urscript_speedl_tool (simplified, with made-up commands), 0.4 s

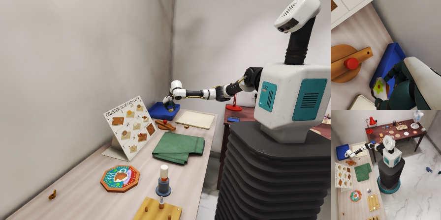R 58 453 1290, 35 87 34, -88 18 44, 26, tips 15 18 124, 15 73 126, 7 45 64, -10 42 58, -22 42 52. Base. Camera 588, 1 34 94, 100 -4 0

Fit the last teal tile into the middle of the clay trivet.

speedl(in_tool([0.212, -0.023, -0.108, -0.05, -0.04, -0.57]), a=5)
rq_move(227)
set_thumb([0.000, 0.000, 0.000])
set_index([0.000, 0.000, 0.000])
set_middle([0.000, 0.000, 0.000])
set_ring([0.000, 0.000, 0.000])
set_little([0.000, 0.000, 0.000])
set_base([0.000, 0.000, 0.000])
